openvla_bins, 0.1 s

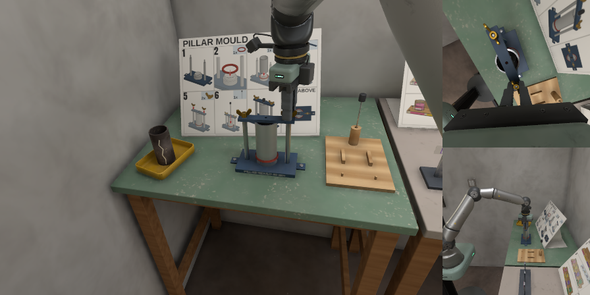R 153 -78 620, 11 82 56, 54 -53 66, 12. Camera 460, -11 -82 -57

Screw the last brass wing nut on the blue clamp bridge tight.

128 128 128 128 128 128 59
